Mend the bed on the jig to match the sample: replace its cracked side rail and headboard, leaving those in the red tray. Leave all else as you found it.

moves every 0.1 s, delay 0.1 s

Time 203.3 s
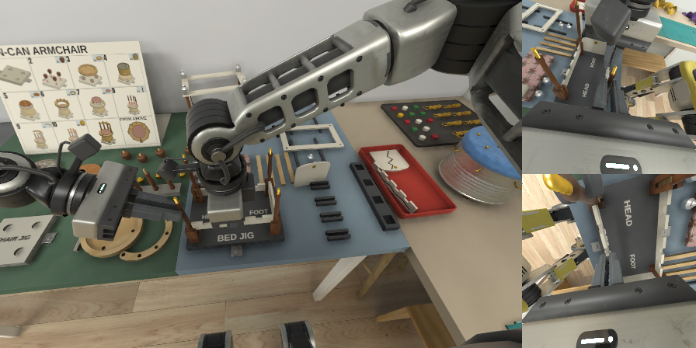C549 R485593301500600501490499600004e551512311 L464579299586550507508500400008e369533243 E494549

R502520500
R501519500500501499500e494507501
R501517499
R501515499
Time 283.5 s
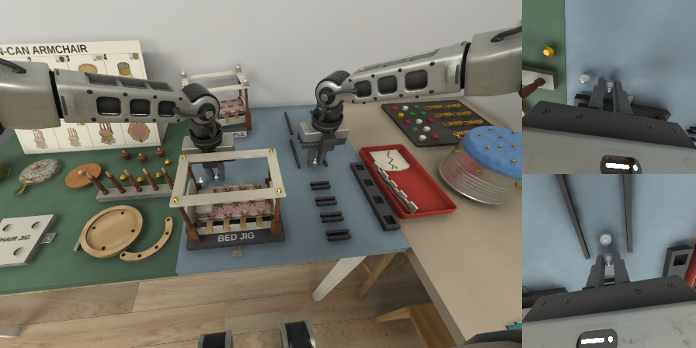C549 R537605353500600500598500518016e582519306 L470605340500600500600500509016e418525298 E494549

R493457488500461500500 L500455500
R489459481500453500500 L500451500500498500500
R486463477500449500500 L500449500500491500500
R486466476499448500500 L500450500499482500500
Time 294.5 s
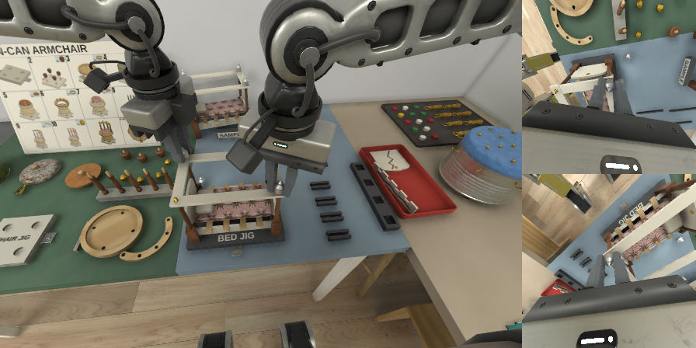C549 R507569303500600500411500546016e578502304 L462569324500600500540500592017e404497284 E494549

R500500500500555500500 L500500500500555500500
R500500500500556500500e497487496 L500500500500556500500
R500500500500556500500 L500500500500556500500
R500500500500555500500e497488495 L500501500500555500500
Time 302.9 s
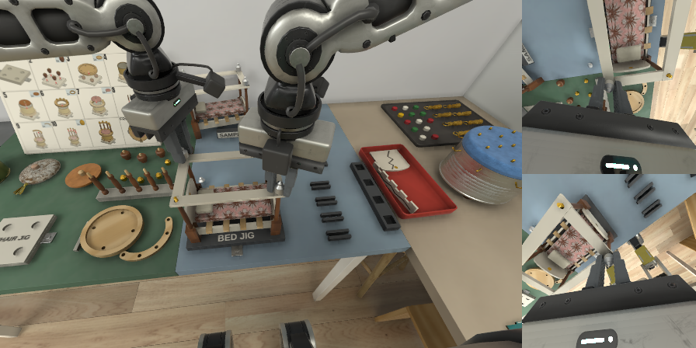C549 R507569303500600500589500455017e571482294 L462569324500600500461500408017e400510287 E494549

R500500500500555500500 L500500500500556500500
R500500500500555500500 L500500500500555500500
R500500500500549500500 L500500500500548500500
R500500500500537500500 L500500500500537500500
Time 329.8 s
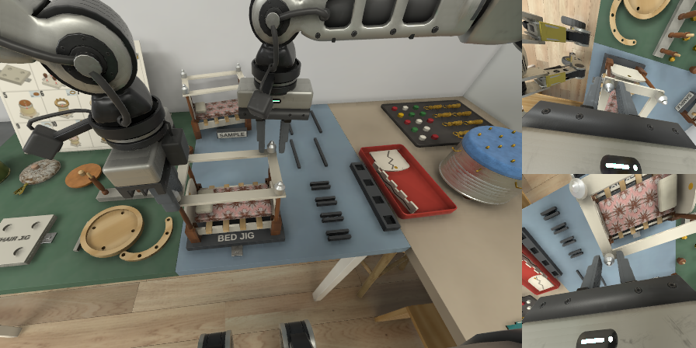C549 R504569327500600500400500496027e573508307 L464569299500600500481500598027e409476270 E494549

R500500500500484500500 L500499500501491500500
L500500500500498500500
hold
R500500500500501500473 L500500500500500500473
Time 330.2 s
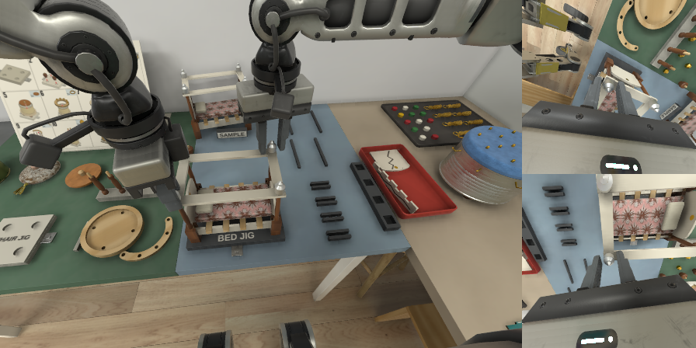C549 R504569327500600500404500474027e574509307 L464569299500600500467500594027e412473268 E494549

hold
R500500500500500500500
hold
R500500500500509500500 L500500499500506500500
R500500500500526500500 L500500499500516500500
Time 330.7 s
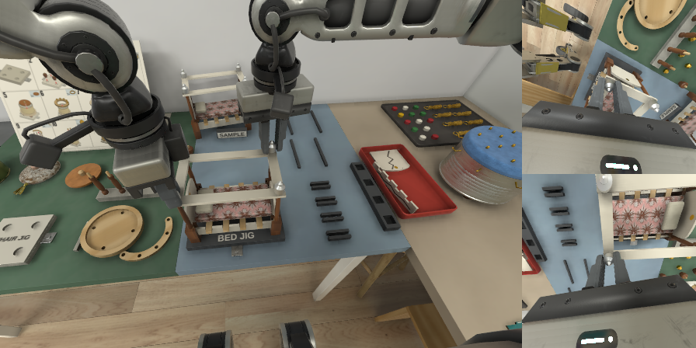C549 R504569327500600500403500474017e574509307 L464569299500600500467500594017e412473268 E494549

R500500500500541500500 L500501500500530500500
R500500500500550500500 L500501500500544500500
R500500500500554500500e498491498 L500501500500553500500
R500500500500555500500 L500501500500555500500
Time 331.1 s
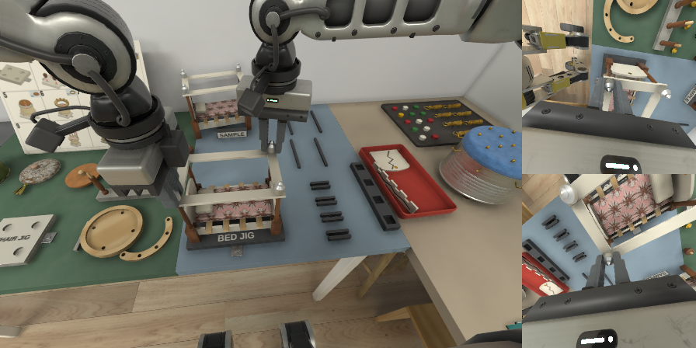C549 R504569328500600500404500529017e573507307 L464569299500600500509500600017e408477270 E494549

R500500499500555500500 L500501500500555500500
R500500500500555500500 L500501500500555500500
R500500500500555499500e496489497 L500501500500555500500e492513505
R500500500500556500500 L500501500500556500500
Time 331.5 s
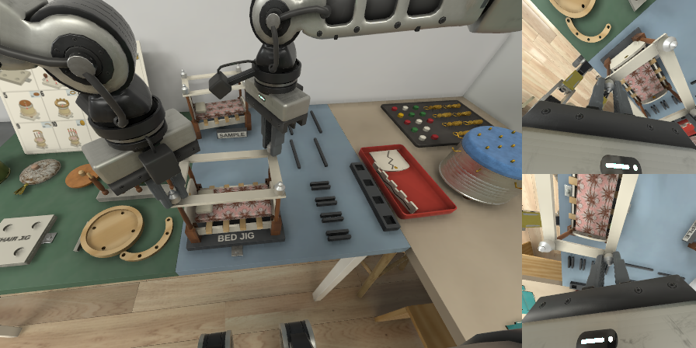C549 R504569327500600500456500590017e573504306 L464569299500600500580500560017e403485274 E494549

R500500500500556500500 L500501500500556500500
R500500500500555500500e495490497 L500501500500555500500
R500500500500555500500 L500501500500555500500
R500500500500556500500 L500501500500555500500e495511504
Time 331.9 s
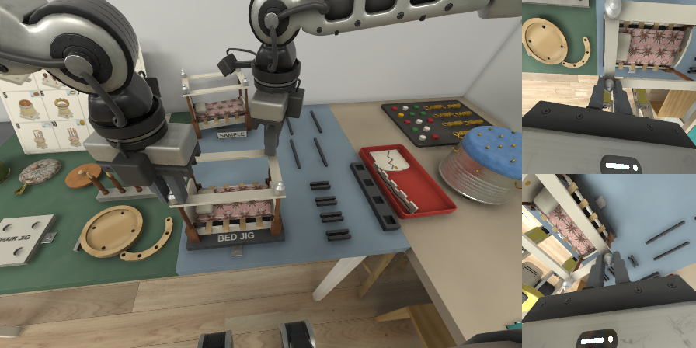C549 R504569327500600500538500593017e571499305 L464569299500600500598500481017e400490276 E494549

R500500500500556500500 L500501500500556500500
R500500500500555500500e494487495 L500501500500556500500
R500500500500555500500 L500501500500555500500
R500500500500556500500 L500501500500555499500e496509502
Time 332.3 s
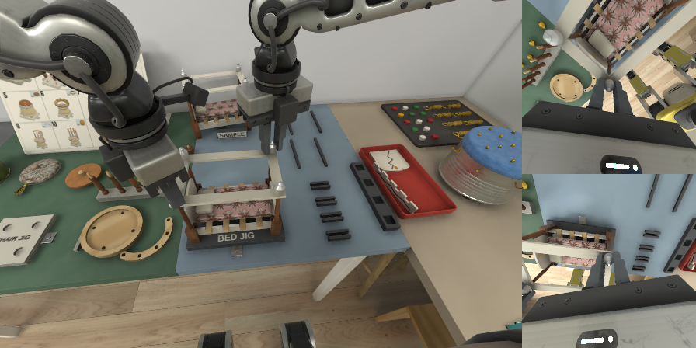C549 R504569327500600500594500534017e570494303 L464569299500600500551500414017e398496278 E494549

R500500500500556500500 L500501500500555499500
R500500500500555500500 L500501500500556500500
R500500500500555500500 L500501500500556500500
R500500500500555500500e489485492 L500501500500555500500e498508502
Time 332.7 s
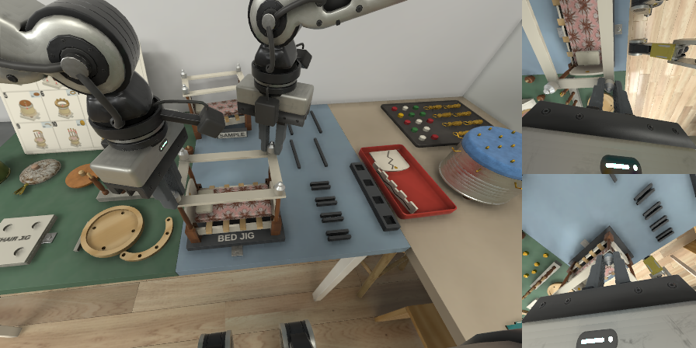C549 R504569327500600500588500453017e567489301 L464569299500600500471500404017e396500279 E494549

R500500500500555500500 L500501500500555500500
R500500500500556500500 L500501500500556500500
R500500500500549500500 L500501500500552500500e499507502
R500500500500536500500 L500501500500547500500
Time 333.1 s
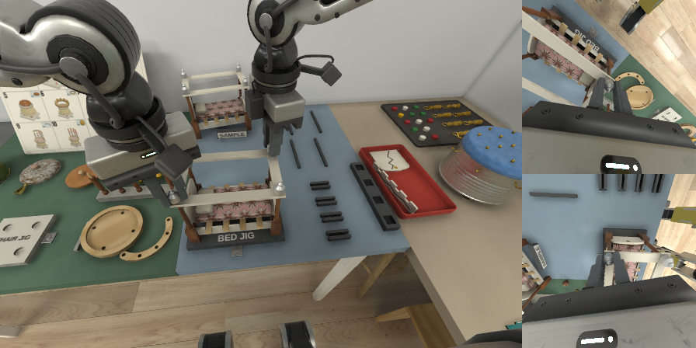C549 R504569327500600500524500403017e562483297 L464569299500600500409500458017e395504280 E494549

R500500500500522500500 L500500500500534500500
R500500500500510500500 L500500500500516500500
hold
hold
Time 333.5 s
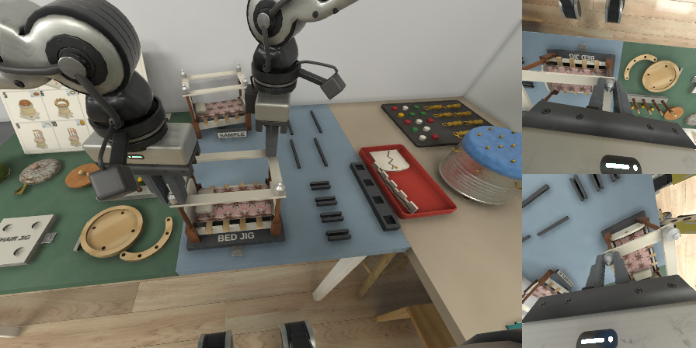C549 R504569327500600500487500401017e560480295 L464569299500600500400500506017e395506281 E494549

R500500500500499500510 L500500500500500500510
hold
hold
hold
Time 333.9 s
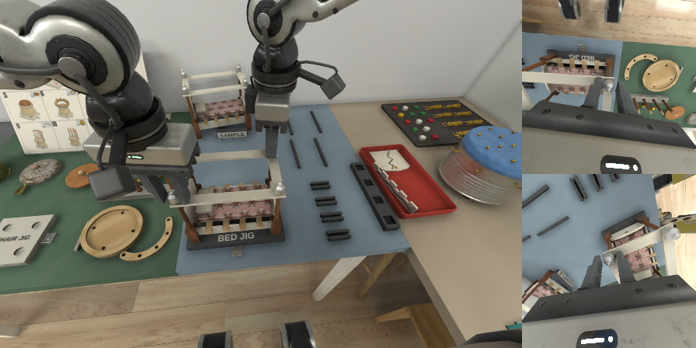C549 R504569327500600500487500401027e560480295 L464569299500600500400500506027e395506281 E494549

R500500500500498500500 L500500500500497500500
R500500500500490500500 L500500500500482500500
R500500500500478500500 L501500500500466500500e500493498
R500501500500463500500 L501500500500454500500
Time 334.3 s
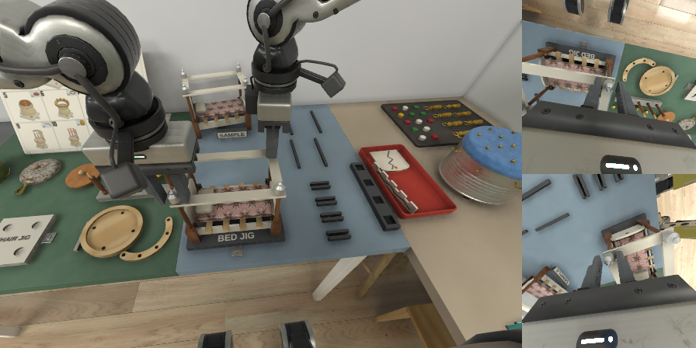C549 R504569327500600500498500400027e560481296 L464569299500600500401500488027e395506281 E494549

R500500500500451500500 L500500500500447500500
R500500501500446500500 L500501500500445500500e501491497
R500500501500445500500 L500500500500445500500
R500500500500445500500e507512507 L500500500500445500500
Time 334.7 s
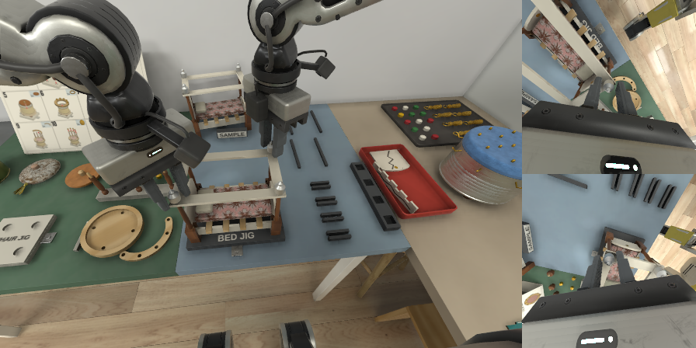C549 R504569327500600500565500424027e565486299 L464569299500600500438500421027e396502280 E494549

R500500500500445500500 L500500500500444500500
R500500500500444500500 L500500500500444500500e503489497
R500501500500444500500 L500500500500445500500
R500500500500445500500 L500500500501445500500
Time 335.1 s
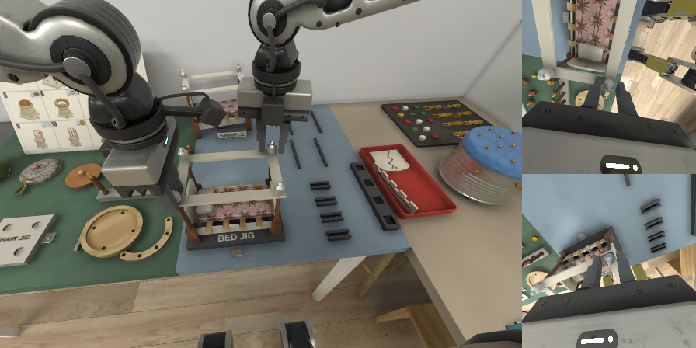C549 R504569328500600500600500498027e568492302 L464569299500600500517500401027e397498279 E494549

R500500500500445500500 L500500500500445500500e504488496
R500500500500445500500 L500500500500444500500
R500500499500444500500e503508503 L500500500500444500500
R500500500500444500500 L500500500500445500500
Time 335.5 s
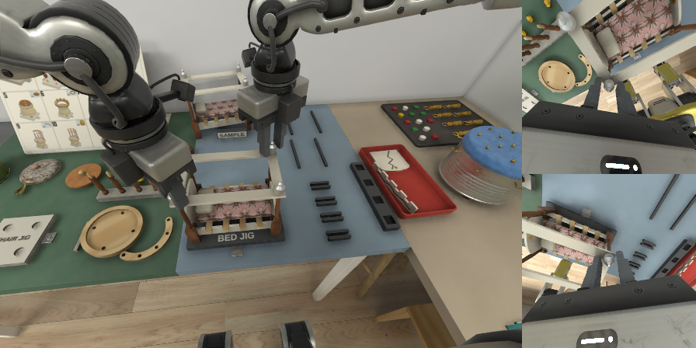C549 R504569327500600500569500573027e570498304 L464569299500600500585500447027e398493277 E494549

R500500500500445500500 L500499500500445500500e507486495
R500500500500445500500 L500500500500445500500
R500500499500445500500 L500500500500445500500
R500501500500445500500e503508502 L500500500500444500500
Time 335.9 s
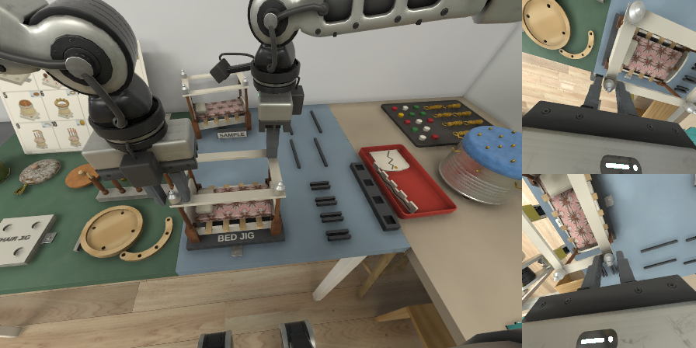C549 R504569327500600500492500600027e572502306 L464569299500600500596500527027e401488275 E494549

R500500500500444500500 L500500500500444500500e511484494
R500500500500444500500 L500500500500445500500
R500500500500445500500 L500500500500445500500
R500501501500445500500 L500500500500445500500
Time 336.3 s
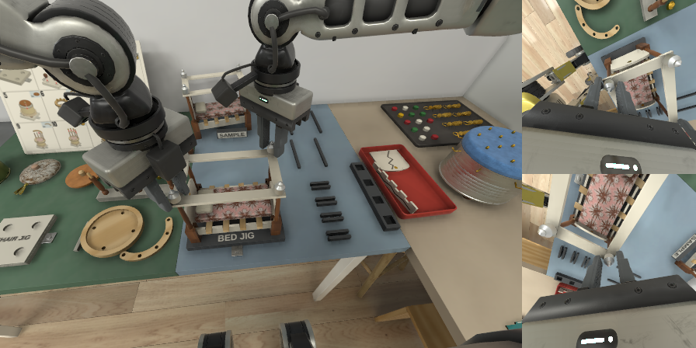C549 R504569327500600500421500561027e573505307 L464569299500600500545500590027e405482273 E494549

R500500500499445500500e500507502 L500500500500447500500
R500500500500450500500 L500500500500457500500
R500500500500458500500 L500500500500470500500e514487494
R500500500500476500500 L500499500499484500500
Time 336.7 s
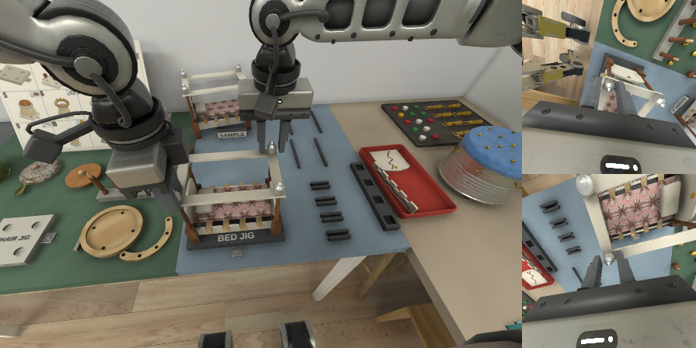C549 R504569327500600500401500488027e574509308 L464569299500600500476500597027e410476270 E494549

R500500500500492500500
hold
R500500500500500500473 L500501500500500500473
hold
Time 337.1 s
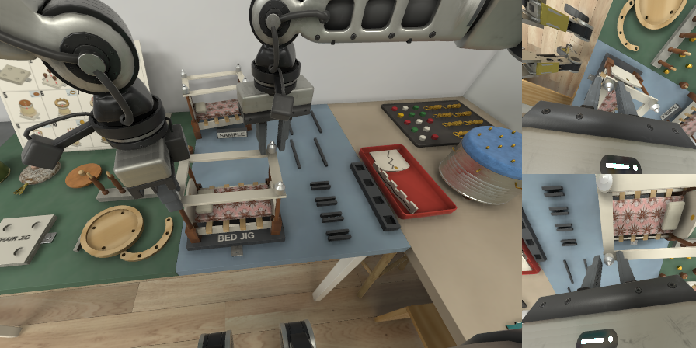C549 R504569327500600500403500474027e574510308 L464569299500600500467500594026e412473269 E494549

hold
hold
R500500500500503500500 L500500500500502500500
R500500500500518500500 L500500500500511500500
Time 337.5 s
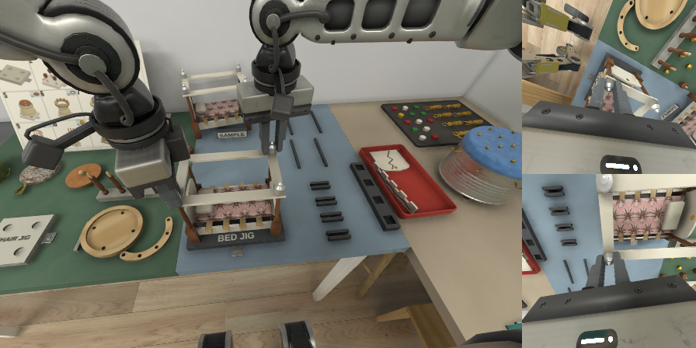C549 R504569327500600500403500475016e574510308 L464569299500600500467500594017e413473269 E494549

R500500500500534500500 L500500500500523500500
R500500500500546500500e498492498 L500500500500538500500
R500500500500552500500 L500500500500549500500
R500500500500555500500 L500500500500554500500
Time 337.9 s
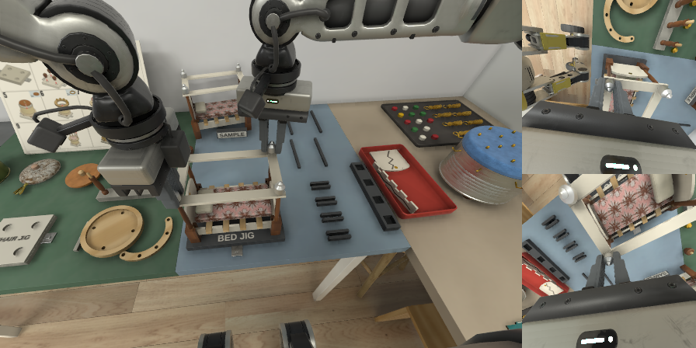C549 R504569327500600500404500529016e574508307 L464569299500600500510500599017e410476270 E494549

R500500500500555500500 L500500500500555500500e488514506
R500500500500555500500e497489497 L500500500500555499500
R500500500500555500500 L500500500500555499500
R500500500500556500500 L500500500500555500500
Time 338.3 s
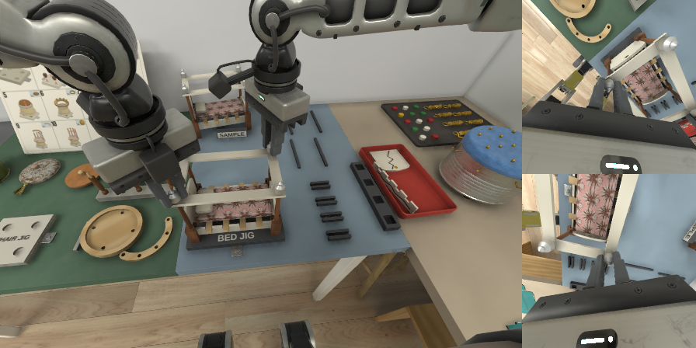C549 R504569327500600500456500590016e573504306 L464569299500600500580500560017e404483273 E494549

R500500500500556500500 L500500500500556500500e492512505
R500500500500555500500 L500500500500556499500
R500500500500555500500 L500500500500555499500
R499500500500556500500e495488496 L500500500500555500500
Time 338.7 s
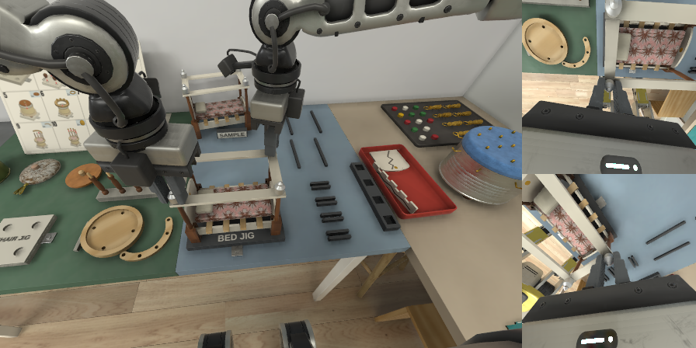C549 R505569327500600500538500593016e572501305 L464569299500600500598500480017e400490276 E494549

R500500500500556500500 L500500500500555500500
R500500500500555500500 L500500500500555499500e496510503
R500500500500555500500 L500500500500556499500
R500500500500555500500 L500500500500556500500
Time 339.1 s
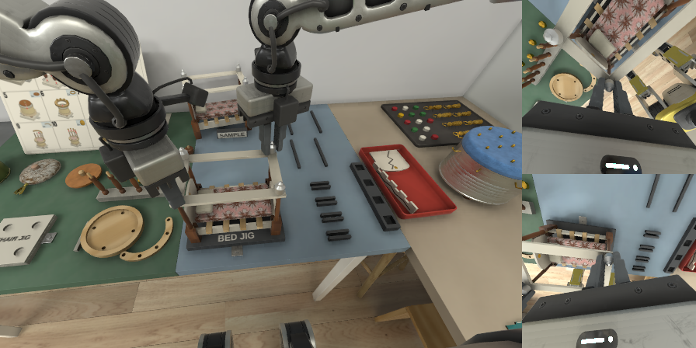C549 R504569327500600500594500534016e570496303 L464569299500600500552500414017e398495278 E494549

R500500500500555500500e492486494 L500501500500555500500e497510503
R500500500500556500500 L500500500500555500500
R500500500500556500500 L500500499500556500500
R500500500500555500500 L500500500500556500500e497509502
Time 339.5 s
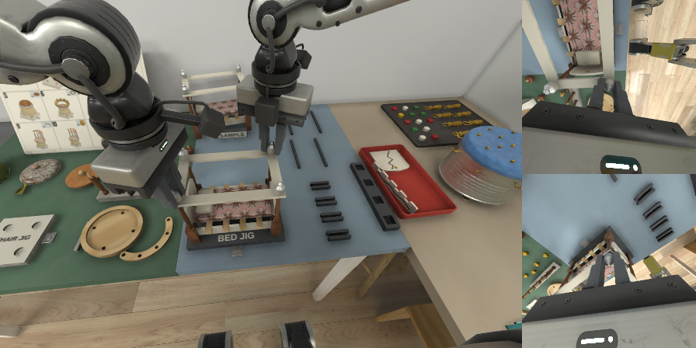C549 R504569327500600500588500453016e567490301 L464569299500600500471500404017e396500279 E494549

R500500500500555500500 L500500500500555500500
R500500500500555500500 L500500500499555500500
R500500500500553500500 L500500500499554500500e499507502
R500500500500543500500 L500500500500550500500
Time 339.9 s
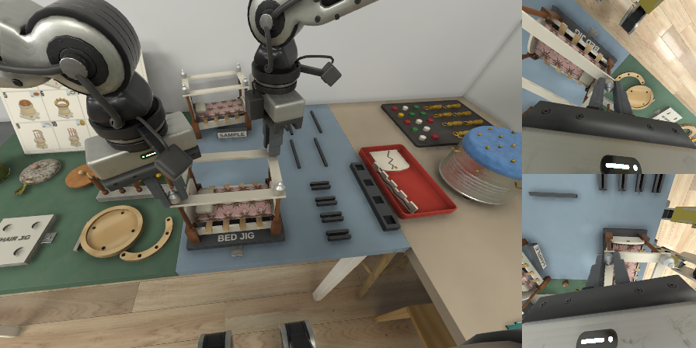C549 R504569327500600500525500403016e564485298 L464569299500600500410500457017e395504280 E494549

R500500500500530500500 L500500499500542500500
R500500500500516500500 L500500499500525500500
hold
hold
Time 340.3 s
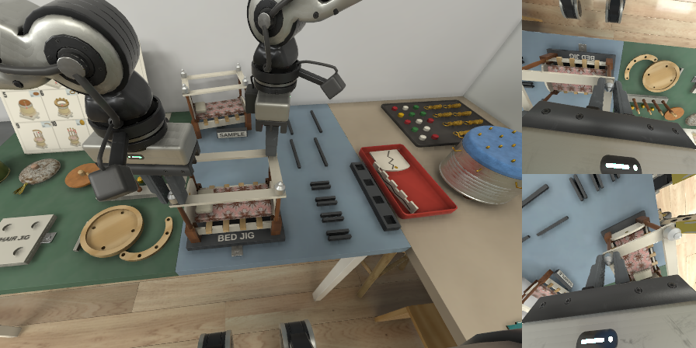C549 R504569327500600500487500401016e561481296 L464569299500600500400500506017e395506281 E494549

L500500500
R500500500500500500510 L500500500500500500510
hold
hold
hold
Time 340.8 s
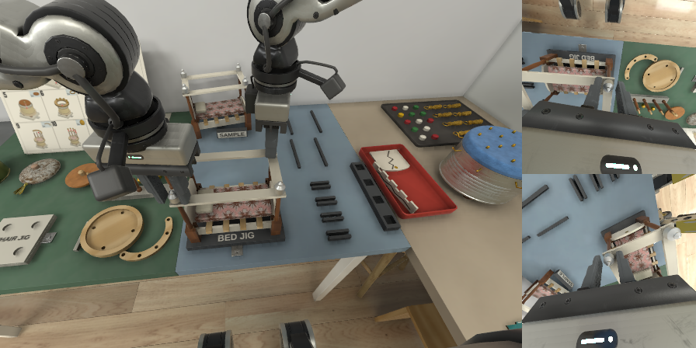C549 R504569327500600500487500401026e561481296 L464569299500600500400500506027e395506281 E494549

R500500500500498500500 L500500500500497500500
R500500500500489500500 L500500500500483500500e501495499
R500500500500478500500 L500500500500466500500
R500500500500463500500 L501500500500454500500
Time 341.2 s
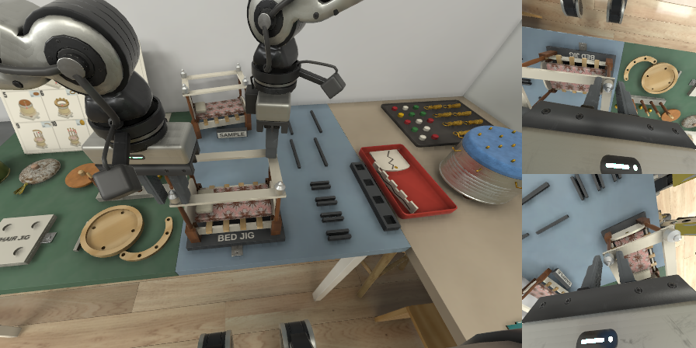C549 R504569327500600500494500400026e561482296 L464569299500600500400500495027e395506281 E494549

R500500500500451499500 L501500500500448500500e502491498
R500500500500446500500e508512507 L500500500500445500500
R500500500500444500500 L500500500500444500500
R500500500500444500500 L500500500500444499500
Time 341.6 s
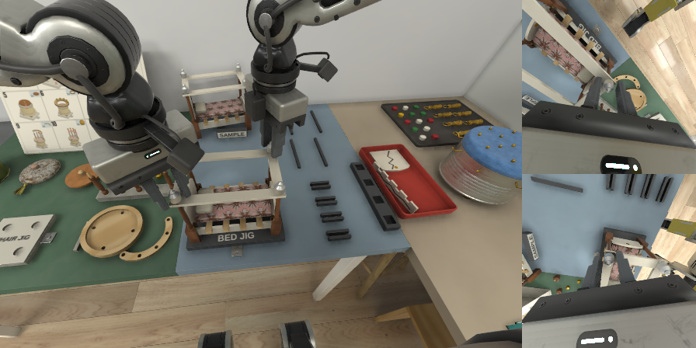C549 R504569327500600500557500418026e565486299 L464569299500600500430500428027e396502280 E494549

R500500500500445500500 L500500500500445499500e502490496
R500500500500445500500 L500500500500445500500
R500500500500445500500 L500500500500444500500
R500501500500445500500e505510505 L500500500500444500500e504489497
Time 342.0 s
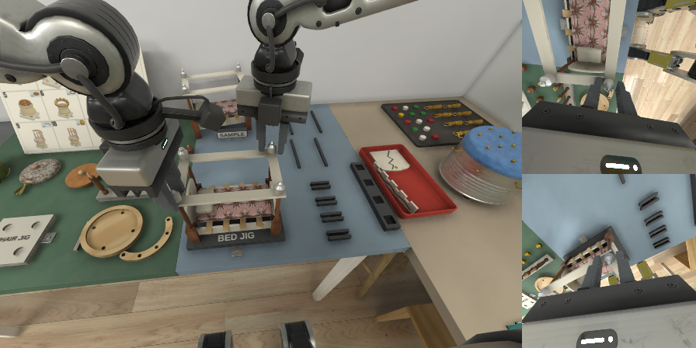C549 R504569327500600500599500488026e568492302 L464569299500600500506500400027e397498279 E494549

R500501500500444500500 L500500500500445500500
R500500500500444500500 L500500500500445500500
R500500500500445500500 L500500500500445500500e505487495
R500500500500445500500 L500500500500445500500
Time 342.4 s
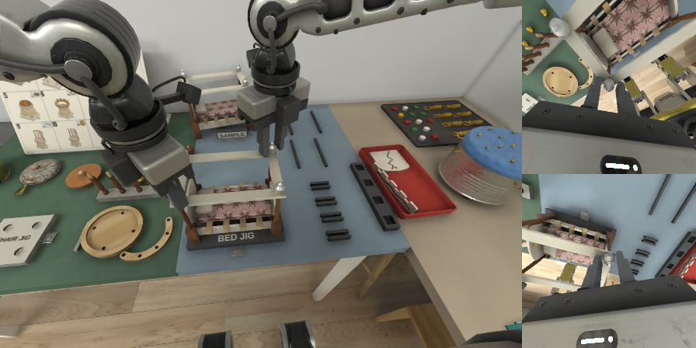C549 R504569327500600500576500566026e571498304 L464569299500600500578500438027e398494277 E494549

R500500500500445500500e503509503 L500499500500444500500
R500500500500445500500 L500500500500444500500
R500500500500444500500 L500500500500445500500e508486495
R501501499500444500500 L500500500500445500500
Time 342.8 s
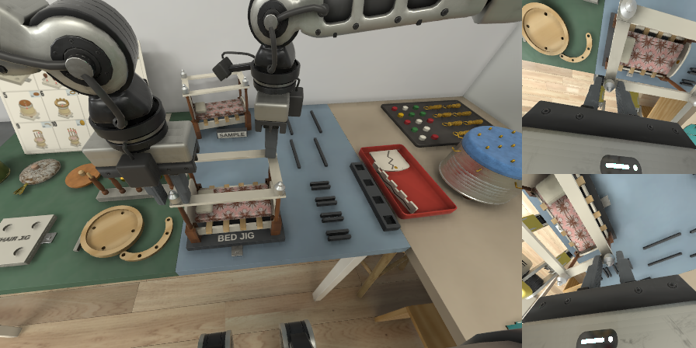C549 R504569328500600500503500600026e572502306 L464569299500600500599500517027e401488275 E494549

R500500500500445500500e502507502 L500500500500444500500
R500500500500445500500 L500500500500444500500
R499500500500444500500 L500500500500445500500e512483493
R500500500500444500500 L500500500500445500500
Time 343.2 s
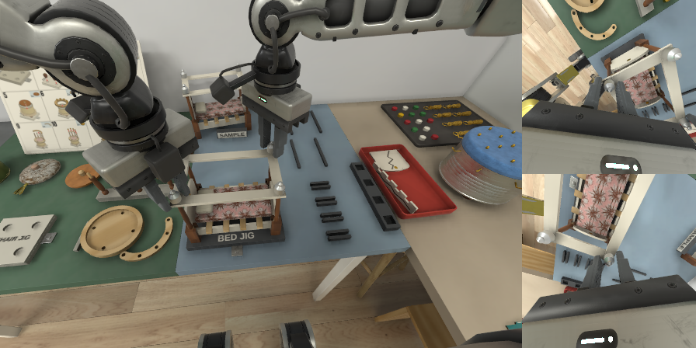C549 R504569327500600500428500569026e573506307 L464569299500600500553500585027e405482273 E494549

R500500500500446500500 L500500500500447500500
R500500500500451500500e500504501 L500500500500457500500
R500500500500458500500 L500500500500470500500e512488494
R500500500500475500500 L500499500500485500500
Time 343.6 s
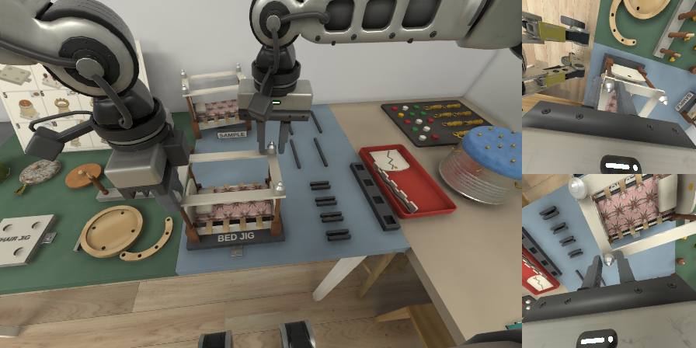C549 R504569327500600500400500496026e574509308 L464569299500600500481500598027e411475270 E494549

L500499500500495500500
hold
R500500500500500500473 L500501500500501500473
hold
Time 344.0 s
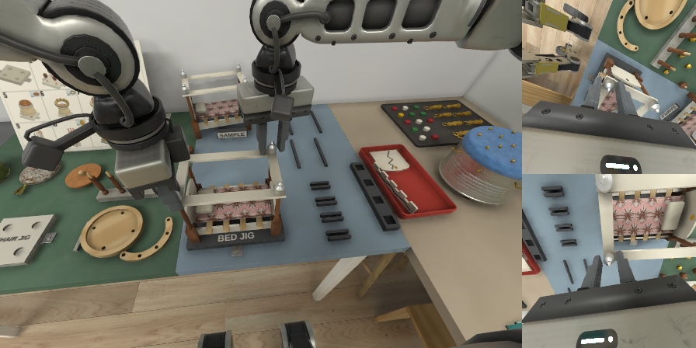C549 R504569327500600500403500474026e574510308 L464569299500600500467500594027e413473269 E494549

L500500500
hold
R500500500500503500500 L500500500500503500500
R500500500500518500500 L500500500500517500500
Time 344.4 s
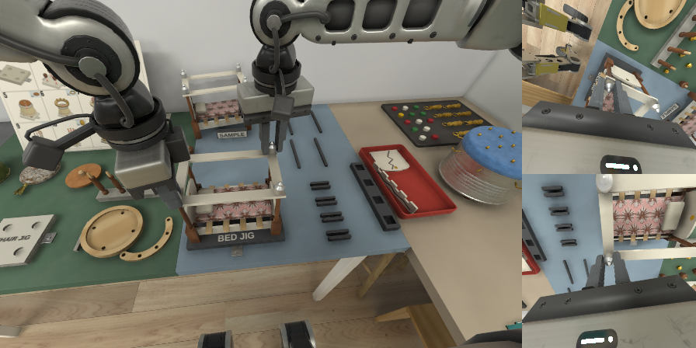C549 R504569327500600500403500474017e574510308 L464569299500600500468500595017e413473269 E494549

R500500500500534500500 L500500500500534500500
R500500500500546500500 L500500500500546500500
R500500500500552500500e498492498 L500500499500552500500
R500500500500555500500 L500500499500555500500
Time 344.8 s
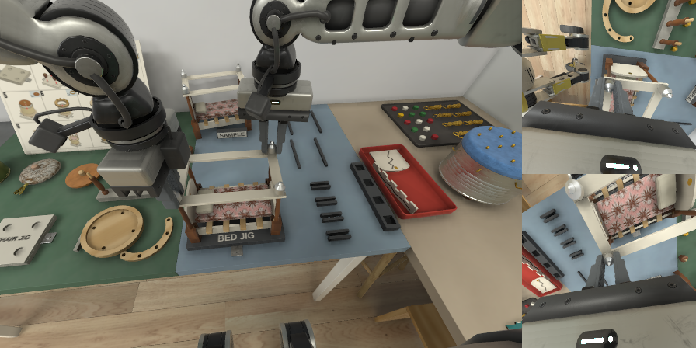C549 R504569327500600500402500519017e574508307 L464569299500600500512500599017e409477271 E494549

R500500500500555500500 L500500500500555500500
R500500500500555500500e497491498 L500500500499555500500e491513506
R500500500500556500500 L500500500499555500500
R500500500500556500500 L500500500500555500500
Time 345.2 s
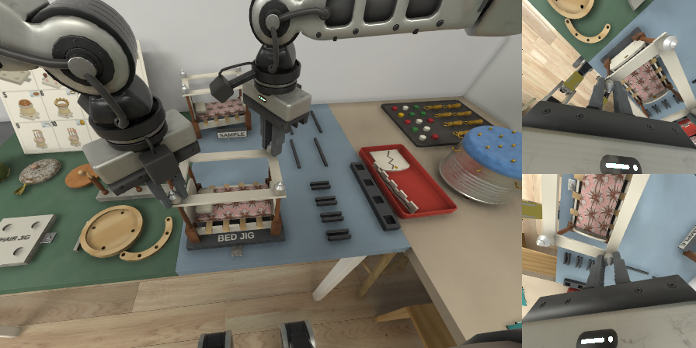C549 R504569327500600500447500585017e573505306 L464569299500600500581500558017e403484274 E494549

R500500500500555500500e497490497 L500500500500555500500
R500500500500555500500 L500500500500556500500
R500500500500556500500 L500500500500556500500e494511504
R500500500500556500500 L500500500500555500500
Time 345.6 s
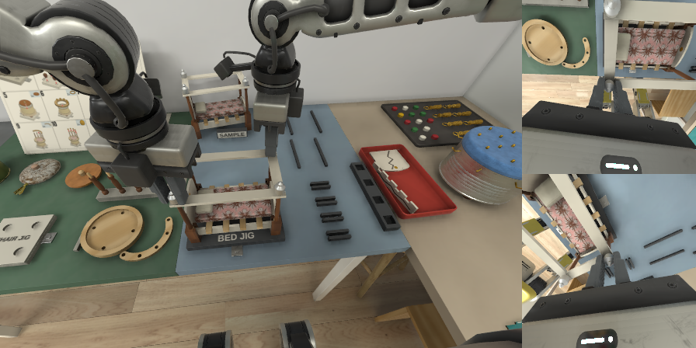C549 R504569327500600500528500596017e572501305 L464569299500600500598500479017e400491276 E494549

R500500500500555500500 L500500500500555500500
R500500500500555500500e495488495 L500500500500555500500e495511503
R500500500500555500500 L500500500500555499500
R500500500500555500500 L500500500500556499500e496510502
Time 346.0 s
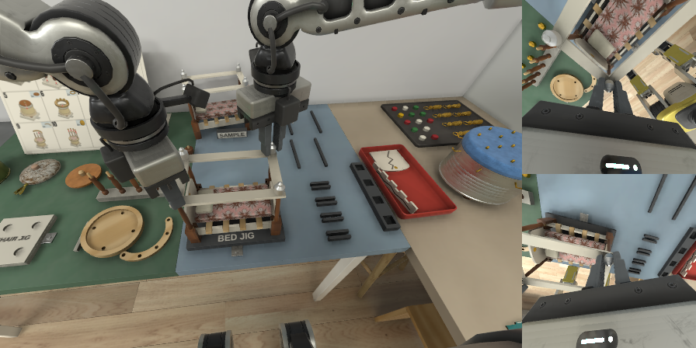C549 R504569327500600500590500544017e570496304 L464569299500600500550500413017e398496278 E494549

R500500500500556500500 L500500500500556500500
R500500500500556500500 L500500500500556500500
R500500500500555500500e492486493 L500500500500555500500e497509503
R500500500500553500500 L500500500500553500500
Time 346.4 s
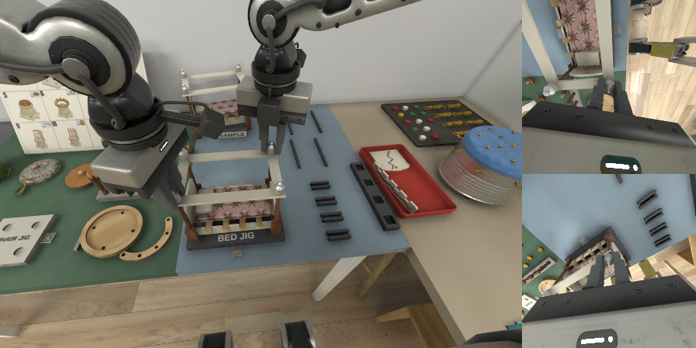C549 R504569327500600500593500463017e568491302 L464569299500600500469500405017e396500279 E494549

R500500500500551500500 L500500500500551500500
R500500500500547500500 L500500500500548500500e497506501
R500500500500544500500 L500500500500544500500
R500500500500539500500 L500500500500539500500
